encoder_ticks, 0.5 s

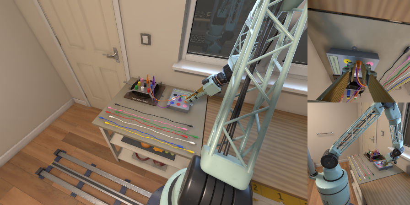R joints 61 44 119 60 41 -152, 507 -458 875, 45 36 -82, -60 80 3, 21. Torso joints 128. Base. Camera 48 166 1560, 60 -38 -71, -54 -84 0
2738,2552,3400,2728,2514,324,21,128,0,0,2048

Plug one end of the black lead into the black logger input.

2742,2523,3399,2693,2526,364,21,128,0,0,2048
